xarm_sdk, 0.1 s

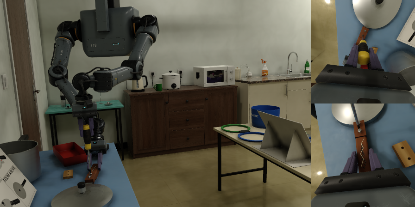R 525 75 34, 69 17 -71, 23 -97 0, 34. L 602 92 215, 0 0 -100, 45 -89 0, 29. Base. Camera 1608 592 513, -96 -20 -17, -20 98 -4
right.set_servo_cartesian([525.5, 74.8, 34.5, -179.9, -45.0, 13.4])
right.set_gripper_position(309)
left.set_servo_cartesian([601.6, 91.6, 215.2, -180.0, -0.2, 26.6])
left.set_gripper_position(258)
base.move(0.0, 0.0, 0.0)

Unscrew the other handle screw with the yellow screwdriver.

right.set_servo_cartesian([525.2, 74.9, 34.6, -179.9, -45.0, 13.6])
right.set_gripper_position(0)
left.set_servo_cartesian([600.7, 91.2, 210.2, -179.9, -0.2, 26.0])
left.set_gripper_position(0)
base.move(0.0, -0.1, 0.0)
